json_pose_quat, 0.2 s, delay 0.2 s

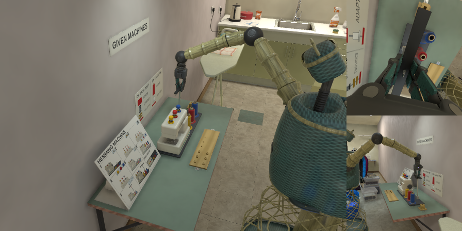R 820 -546 1027, 1 0 -100, -100 6 -1, 21. Base. Camera 407 1213 1933, 21 -82 -54, -96 -26 2
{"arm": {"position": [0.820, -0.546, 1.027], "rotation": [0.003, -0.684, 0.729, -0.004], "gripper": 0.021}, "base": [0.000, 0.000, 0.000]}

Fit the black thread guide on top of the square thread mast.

{"arm": {"position": [0.823, -0.546, 1.025], "rotation": [0.003, -0.684, 0.729, -0.003], "gripper": 0.000}}
